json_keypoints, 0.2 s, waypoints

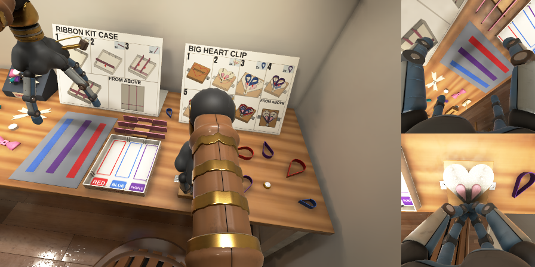R 323 -139 65, 0 0 -100, -63 -77 0, 0, tips 0 -8 179, 9 1 178, 0 10 179, -9 1 178. L 478 341 159, 0 0 -100, 0 -100 0, 195, tips 0 110 179, 110 0 179, 0 -110 179, -110 0 179. Camera 67 -150 569, 67 7 -74, 19 -98 8
{"right": {"points": [322.3, -139.5, 185.3, 329.2, -131.5, 65.3, 316.5, -147.0, 65.2], "thumb": [0.0, -8.0, 178.8], "index": [9.3, 0.8, 178.5], "middle": [-0.4, 10.3, 179.2], "ring": [-9.3, 0.6, 178.1]}, "left": {"points": [478.5, 341.4, 279.1, 478.3, 233.7, 159.1, 478.3, 449.1, 159.1], "thumb": [0.0, 109.8, 178.8], "index": [109.8, 0.0, 178.8], "middle": [0.0, -109.8, 178.8], "ring": [-109.8, 0.0, 178.8]}}

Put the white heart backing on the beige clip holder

{"right": {"points": [319.3, -139.7, 181.2, 325.6, -132.0, 61.2, 312.9, -147.4, 61.2], "thumb": [0.0, 6.4, 169.8], "index": [-9.0, 0.8, 166.5], "middle": [-1.3, -11.8, 165.2], "ring": [9.9, 0.7, 166.0]}, "left": {"points": [479.0, 341.2, 278.8, 478.9, 233.6, 158.7, 478.9, 449.0, 158.9]}}
